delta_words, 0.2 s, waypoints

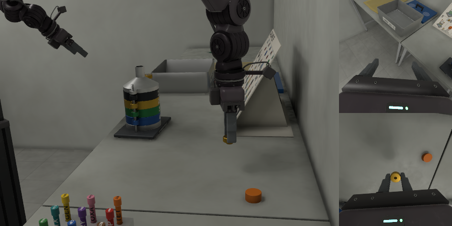R 123 338 890, 0 100 -1, 1 -1 -100, 29. L -361 226 1567, 59 70 40, 56 0 -83, 95. Base. Camera 438, -2 30 95, 100 5 0

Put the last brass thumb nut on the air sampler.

R left 32 up 13 away 42 ccw 26 close 12 L right 0 tipaway 0 B500500500
